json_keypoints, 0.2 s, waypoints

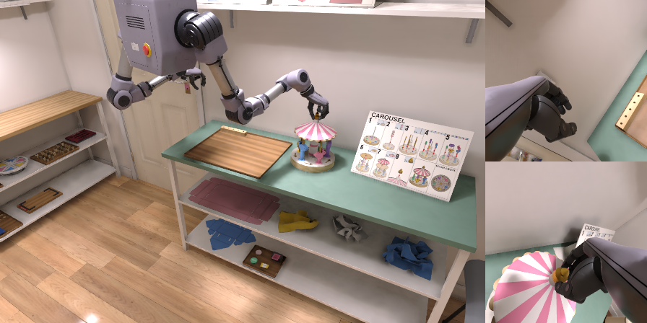R 554 -364 249, 0 -1 -100, 77 -64 0, 16, tips 19 29 124, 22 65 126, 5 55 122, -12 43 56, -28 40 50. L 381 303 304, 36 12 -93, -93 13 -35, 25, tips 15 -27 124, 22 -67 125, 5 -67 125, -11 -40 66, -27 -37 59. Base. Camera -674 -1148 885, 58 62 -52, 71 -70 -4
{"right": {"points": [554.6, -363.0, 369.5, 540.5, -352.8, 249.4, 567.9, -375.6, 249.5], "thumb": [18.5, 29.4, 123.8], "index": [22.1, 65.4, 125.5], "middle": [5.0, 54.6, 121.7], "ring": [-11.8, 43.2, 55.9], "little": [-27.8, 40.2, 50.5]}, "left": {"points": [337.9, 288.4, 415.2, 360.3, 305.6, 296.4, 402.1, 299.8, 311.9], "thumb": [15.2, -26.8, 124.4], "index": [22.2, -66.7, 125.2], "middle": [5.0, -66.8, 125.4], "ring": [-11.3, -40.3, 66.0], "little": [-27.0, -37.2, 59.0]}, "base": [0.0, 0.0, 0.000]}

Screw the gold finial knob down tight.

{"right": {"points": [556.3, -361.0, 366.6, 547.4, -354.6, 246.5, 565.1, -369.3, 246.6], "thumb": [20.0, 31.3, 122.9], "index": [22.1, 67.3, 125.6], "middle": [5.0, 51.8, 120.0], "ring": [-11.7, 43.3, 56.0], "little": [-27.6, 40.3, 50.4]}, "left": {"points": [338.5, 289.0, 415.7, 360.8, 306.3, 296.9, 402.6, 300.5, 312.4], "thumb": [15.1, -26.2, 124.4], "index": [21.8, -66.8, 125.2], "middle": [5.0, -67.3, 125.3], "ring": [-11.4, -40.3, 66.1], "little": [-27.2, -37.1, 59.0]}, "base": [0.0, 0.2, 0.000]}
